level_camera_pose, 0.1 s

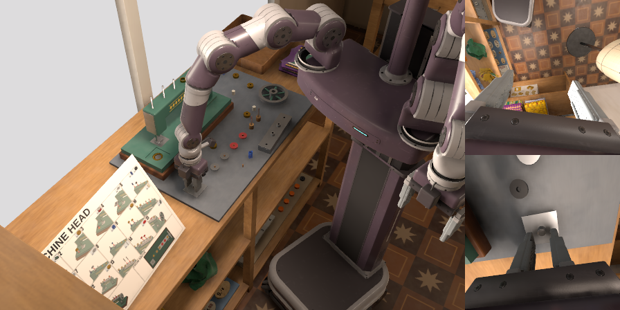R -136 1182 969, -1 100 0, 84 1 -54, 27. L 388 799 566, 0 100 0, 61 0 -79, 94. Base. Camera 1230, -1 73 68, 100 1 0
R466796492499600500584501446027 L597700392500600500561500421094 B500500500

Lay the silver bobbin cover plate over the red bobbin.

R466798492499600500584501445027
